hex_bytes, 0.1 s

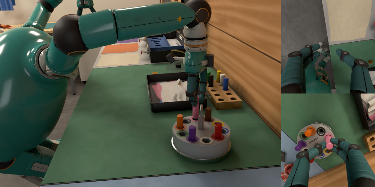R 134 317 655, 2 100 3, 47 -3 88, 7, tips 0 -12 145, 12 13 146, -12 11 146. L -303 201 1451, 0 100 1, 99 0 -17, 42, tips 0 30 146, 12 -29 147, -12 -29 146. Base. Camera 433, -3 40 92, 100 7 0

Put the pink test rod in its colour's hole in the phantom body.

7F87FE813800800800FFF800800800800800800800800800800800800800800800AAB800800800800800800800800800800800800
